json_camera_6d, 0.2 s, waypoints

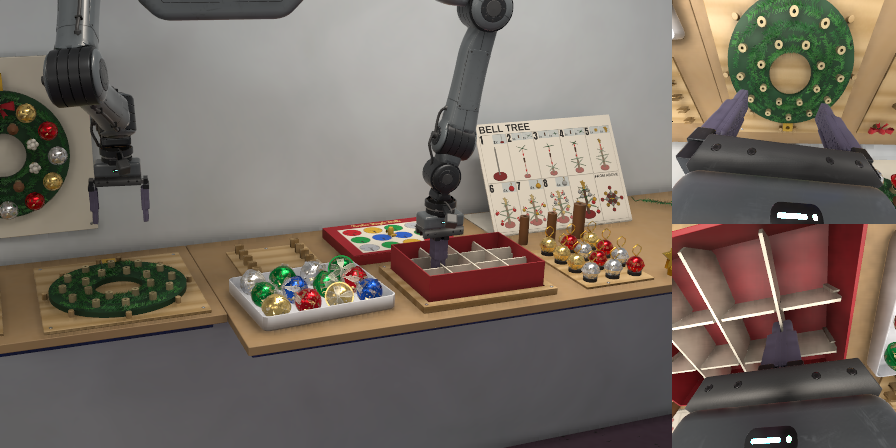R 228 90 2136, 0 95 32, -94 11 -32, 2. L -462 -17 2053, 0 95 32, -98 5 -17, 94. Base. Camera 818, 0 -95 -32
{"right": {"position": [0.228, 0.090, 2.136], "rotation": [0.339, 0.302, -0.891, -0.941, 0.105, -0.323], "gripper": 0.002}, "left": {"position": [-0.462, -0.017, 2.053], "rotation": [0.179, 0.314, -0.933, -0.984, 0.052, -0.171], "gripper": 0.094}, "base": [0.000, 0.000, 0.000]}

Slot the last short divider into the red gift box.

{"right": {"position": [0.228, 0.090, 2.136], "rotation": [0.343, 0.301, -0.890, -0.939, 0.106, -0.327], "gripper": 0.024}, "left": {"position": [-0.461, -0.017, 2.053], "rotation": [0.179, 0.314, -0.933, -0.984, 0.053, -0.171], "gripper": 0.094}, "base": [0.000, 0.000, 0.001]}
